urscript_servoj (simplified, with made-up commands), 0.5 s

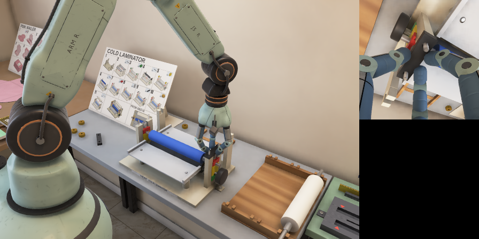R joints 27 19 118 8 37 -125, 363 -189 141, 0 2 -100, -2 100 2, 17, tips 0 -20 148, 12 9 146, -12 9 147. Torso joints 279. Base. Camera -254 -571 644, 67 55 -49, 63 -77 0
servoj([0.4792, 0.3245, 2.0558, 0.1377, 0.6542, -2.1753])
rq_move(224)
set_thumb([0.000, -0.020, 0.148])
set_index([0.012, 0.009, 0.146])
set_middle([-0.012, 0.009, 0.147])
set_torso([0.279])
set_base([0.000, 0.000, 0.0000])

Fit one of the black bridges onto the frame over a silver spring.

rq_move(206)
set_thumb([0.000, -0.027, 0.146])
set_index([0.016, 0.011, 0.146])
set_middle([-0.016, 0.011, 0.147])
